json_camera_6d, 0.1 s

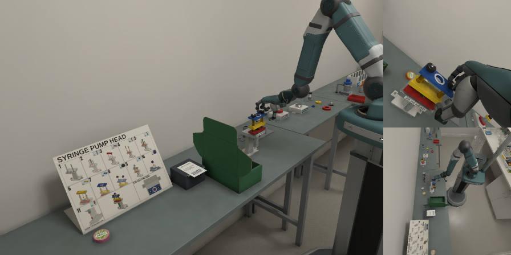R 360 -60 1462, -16 79 60, -62 -55 56, 41, tips 15 9 116, 15 86 117, 6 43 74. Base. Camera 763, -4 -92 -39
{"arm": {"position": [0.360, -0.060, 1.462], "rotation": [-0.764, 0.284, -0.579, -0.625, -0.547, 0.557], "gripper": 0.041, "thumb": [0.015, 0.009, 0.116], "index": [0.015, 0.086, 0.117], "middle": [0.006, 0.043, 0.074]}, "base": [0.000, 0.000, 0.000]}

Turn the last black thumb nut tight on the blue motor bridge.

{"arm": {"position": [0.371, -0.064, 1.471], "rotation": [-0.781, 0.277, -0.560, -0.606, -0.554, 0.571], "gripper": 0.041, "thumb": [0.014, 0.009, 0.116], "index": [0.016, 0.085, 0.117], "middle": [0.006, 0.043, 0.074]}, "base": [0.000, 0.000, 0.000]}
